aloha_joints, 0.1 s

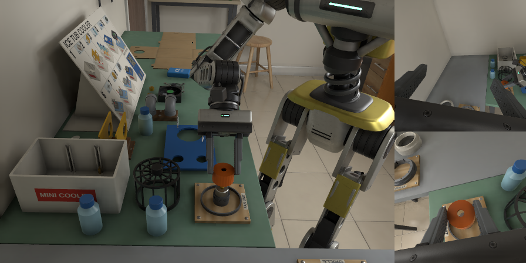R joints 26 26 -41 116 -147 69 8, 462 -29 101, 52 50 -70, 70 -72 0, 44. L joints 11 71 55 142 -81 79 0, 324 273 480, 86 -41 -29, -50 -75 -43, 110. Torso joints 428. Base. Camera 882 278 518, -62 -57 -54, -69 72 4
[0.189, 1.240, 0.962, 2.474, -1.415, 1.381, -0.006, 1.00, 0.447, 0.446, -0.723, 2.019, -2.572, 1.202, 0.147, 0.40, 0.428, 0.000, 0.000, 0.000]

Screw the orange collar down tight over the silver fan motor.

[0.189, 1.240, 0.962, 2.474, -1.415, 1.380, -0.006, 1.00, 0.437, 0.446, -0.727, 2.009, -2.578, 1.185, 0.142, 0.35, 0.428, 0.000, 0.000, 0.000]
